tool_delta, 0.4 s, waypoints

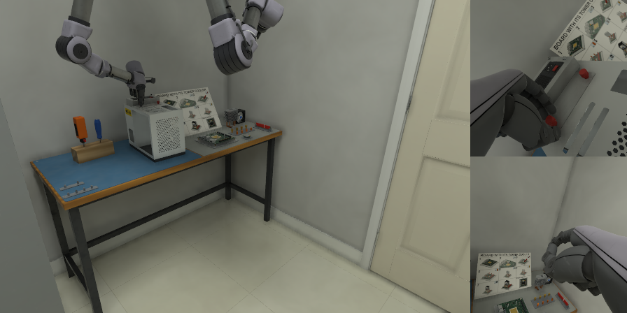R 33 22 1318, -43 79 43, 2 -47 88, 0, tips 33 78 95, 26 110 121, 5 40 64, -11 38 58, -27 36 55. L -492 329 1520, -10 99 13, 24 15 -96, 19, tips 15 -29 124, 22 -64 125, 5 -62 125, -11 -40 66, -27 -38 59. Base. Camera 1353, 0 38 92, 100 -1 0

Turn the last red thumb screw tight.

R500500500t500500500i500500500m500500500r500500500l500499501 L500497499501500394500t500500500i500500500m500499500r500500500l500500499 B500501500
